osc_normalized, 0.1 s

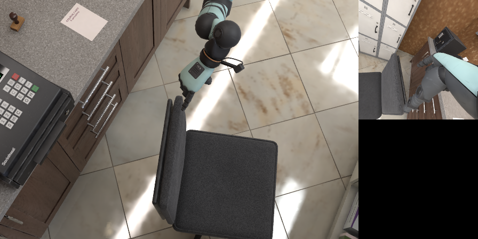R 401 265 1164, 0 1 -100, 100 0 0, 72, tips 15 -12 123, 26 105 125, 5 44 74, -11 40 66, -27 37 60. Base. Camera 838 599 2450, -25 -22 -94, -74 67 4

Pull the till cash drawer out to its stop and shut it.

[0.000, 0.000, -0.069, 0.000, 0.000, 0.000, -0.48, 0.000, 0.000, 0.000, 0.000, 0.000, 0.000, 0.000, 0.000, 0.000, 0.000, 0.000, 0.000, 0.000, 0.000, 0.000, 0.000, 0.000, 0.000]
